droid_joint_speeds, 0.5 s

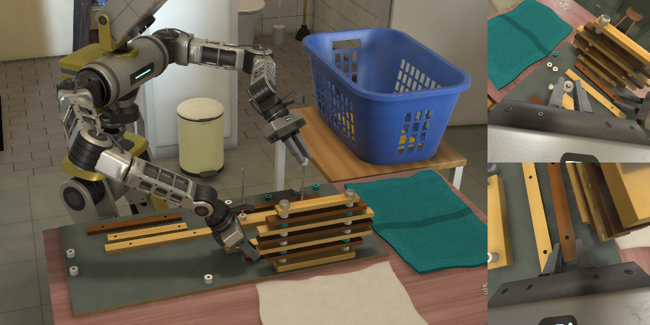R joints 91 48 -118 78 -67 29 -25, 589 -246 30, 44 39 -81, 66 -75 0, 27. L joints 86 16 -83 82 -132 67 56, 622 -10 196, 69 -19 -69, -27 -96 0, 18. Torso joints 438. Base. Camera 1239 -1577 1112, -40 78 -49, 89 46 1

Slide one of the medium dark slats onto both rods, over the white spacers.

[0.03, 0.01, -0.01, 0.02, -0.01, 0.02, 0.02, 0.84, -0.28, -0.02, -0.20, -0.09, -0.31, -0.28, 0.19, 0.89, 0.000, 0.000, 0.000, 0.000]
